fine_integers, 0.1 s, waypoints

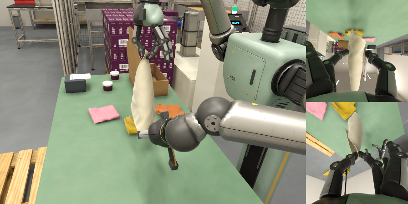R 532 13 381, 7 10 -99, -81 59 0, 0, tips 0 -4 144, 23 78 145, 0 8 149, -23 78 145. L 532 159 177, -1 -82 -58, 100 -1 -1, 39, tips 0 30 145, 23 -103 129, 0 -28 146, -23 -103 129. Base. Camera 708 689 587, -26 -84 -48, -96 27 4
53195,1295,38114,-13801,27014,893,0,0,-397,14449,2303,7757,14508,0,848,14867,-2303,7761,14529,53173,15892,17738,16519,16478,-8666,3949,0,2954,14489,2303,-10279,12906,0,-2765,14641,-2303,-10266,12907,0,0,0

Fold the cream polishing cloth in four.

53160,1273,38127,-13682,26966,894,0,0,2346,12659,2303,7834,14462,0,-3624,11600,-2303,7824,14493,53205,15962,17795,16520,16478,-8663,4014,0,2970,14484,2303,-10177,12968,0,-2827,14635,-2303,-10218,12916,-21,-2,1
